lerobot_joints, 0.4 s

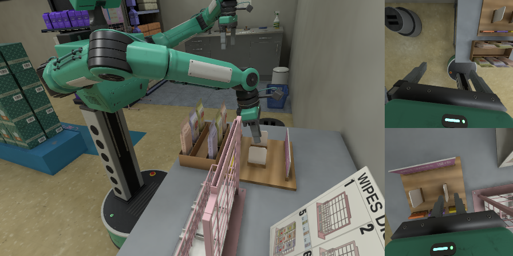R joints 106 10 -121 70 -76 59 -133, 747 -30 159, 26 3 -96, 17 -99 1, 27. L joints 121 63 -93 108 -69 108 -132, 496 350 393, 0 0 -100, 0 -100 0, 110. Torso joints 640. Base. Camera 875 -636 562, -46 72 -51, 87 49 -9
{"right_j1.pos": 106.2, "right_j2.pos": 9.8, "right_j3.pos": -121.5, "right_j4.pos": 70.3, "right_j5.pos": -76.5, "right_j6.pos": 59.2, "right_j7.pos": -133.0, "right_grip.pos": 24, "left_j1.pos": 120.7, "left_j2.pos": 62.7, "left_j3.pos": -93.4, "left_j4.pos": 107.8, "left_j5.pos": -68.8, "left_j6.pos": 108.1, "left_j7.pos": -131.9, "left_grip.pos": 100, "t1.pos": 639.9, "forward.pos": 0.0, "left.pos": 0.0, "turn_left.pos": 0.0}

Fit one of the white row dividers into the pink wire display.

{"right_j1.pos": 104.5, "right_j2.pos": 8.4, "right_j3.pos": -123.2, "right_j4.pos": 69.4, "right_j5.pos": -76.4, "right_j6.pos": 56.5, "right_j7.pos": -132.9, "right_grip.pos": 24, "left_j1.pos": 120.6, "left_j2.pos": 62.7, "left_j3.pos": -93.4, "left_j4.pos": 107.8, "left_j5.pos": -68.8, "left_j6.pos": 108.1, "left_j7.pos": -131.9, "left_grip.pos": 100, "t1.pos": 640.4, "forward.pos": 0.1, "left.pos": 0.0, "turn_left.pos": 0.0}
